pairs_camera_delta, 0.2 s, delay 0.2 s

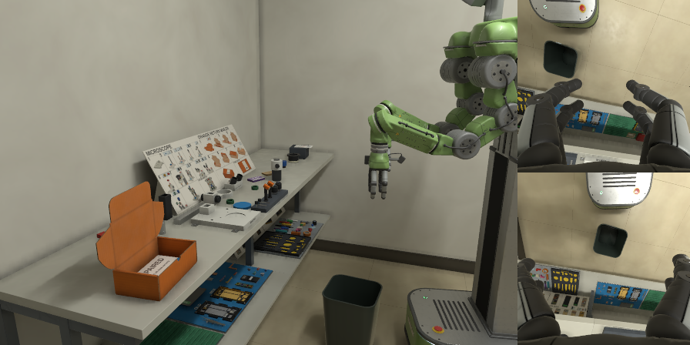R 559 -27 1850, 2 97 25, -17 25 -95, 126, tips 18 -98 130, 18 98 132, -18 98 131, -18 -99 131. L 431 71 1484, 2 97 25, -17 25 -95, 64, tips 19 40 146, 18 -40 147, -18 -40 147, -18 40 146. Base. Camera 596, -2 -97 -25

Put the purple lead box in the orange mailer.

R: position x=-1 y=+0 z=+0 rotation rx=+0.1 ry=+0.0 rz=-0.1 index index_x=+0 index_y=+0 index_z=+0 middle middle_x=+0 middle_y=+0 middle_z=-1 ring ring_x=+0 ring_y=+0 ring_z=-1 | L: position x=-1 y=+0 z=+0 rotation rx=+0.0 ry=+0.0 rz=-0.1 grip=+1 thumb thumb_x=+0 thumb_y=+0 thumb_z=+0 index index_x=+0 index_y=+0 index_z=+0 middle middle_x=+0 middle_y=+0 middle_z=+0 ring ring_x=+0 ring_y=+0 ring_z=+0 | base forward=-34 left=-125 turn_left=-0.3
